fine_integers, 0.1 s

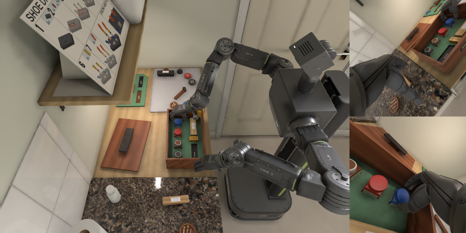R 600 -64 68, 9 -2 -100, 98 -16 9, 46, tips 13 10 104, 20 69 106, 5 68 106, -9 35 49, -19 34 45. L 468 285 191, 0 0 -100, -97 25 0, 81, tips 13 10 103, 18 -89 104, 3 -90 105, -11 -90 102, -24 -88 86. Base. Camera 576 732 1088, 3 -63 -78, -100 -1 -3
59950,-6426,6776,23387,19856,864,4584,1265,1021,10443,1975,6885,10580,510,6846,10574,-880,3467,4944,-1854,3393,4505,46825,28518,19059,19219,-24803,-22,8060,1266,1034,10331,1775,-8902,10426,335,-8951,10525,-1056,-9013,10209,-2366,-8786,8575,0,0,0

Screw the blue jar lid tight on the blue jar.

59925,-6511,7692,19140,24052,1273,4693,1275,930,10442,1972,6959,10578,506,6917,10571,-882,3380,5385,-1744,3291,4785,46829,28474,19064,19225,-24804,-46,8060,1265,1032,10331,1775,-8901,10426,335,-8950,10525,-1057,-9013,10209,-2366,-8786,8575,-2,8,2
